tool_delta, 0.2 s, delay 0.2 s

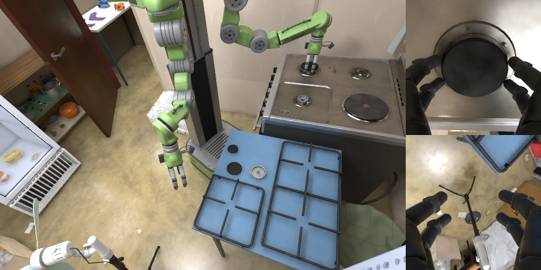R -229 771 415, -3 93 -37, 38 -33 -87, 69, tips 18 -43 147, 18 42 147, -18 42 147, -18 -42 147. L 511 792 1106, 0 100 1, -37 1 -93, 91, tips 19 55 147, 18 -51 147, -18 -52 147, -18 55 146. Base. Camera 1659, -12 76 63, 99 16 0

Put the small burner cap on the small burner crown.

R500500500500500500501t500499499i500500500m500500500r500500500 L500500500500500500513t500504500i500492500m500492500r500505501 B500500500
